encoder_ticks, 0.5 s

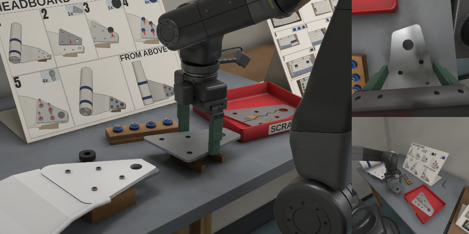R joints -25 3 112 0 65 -67, 340 62 50, 0 0 -100, -100 -4 0, 96. Torso joints 319. Base. Camera -519 575 530, 81 -44 -40, -47 -88 1
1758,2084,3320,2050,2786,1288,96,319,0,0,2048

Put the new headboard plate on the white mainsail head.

1600,2046,3236,2050,2909,1446,90,319,0,0,2048
